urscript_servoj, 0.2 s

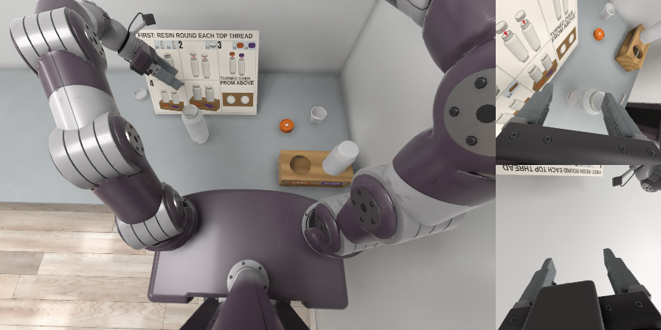R joints -16 3 -7 107 67 25 118, 512 28 549, 71 60 -37, -57 80 21, 78. L joints 25 29 30 63 -145 -80 -98, 493 247 244, -1 -63 -77, -86 -39 33, 77. Torso joints 778. Base. Head 2 68. Camera -1 3 769, 37 1 -93, 3 -100 0
servoj([-0.2730, 0.0485, -0.1138, 1.8672, 1.1669, 0.4360, 2.0659]) # right
rq_move(43) # right
servoj([0.4280, 0.5013, 0.5255, 1.1059, -2.5231, -1.3888, -1.7068]) # left
rq_move(47) # left
set_torso([0.778])
set_base([0.000, 0.000, 0.0000])
set_head([0.0347, 1.1854])

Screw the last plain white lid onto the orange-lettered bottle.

servoj([-0.2740, 0.0490, -0.1142, 1.8666, 1.1637, 0.4353, 2.0692]) # right
servoj([0.5020, 0.6339, 0.4309, 0.9592, -2.5957, -1.4020, -1.5840]) # left
set_base([0.000, 0.000, -0.0001])
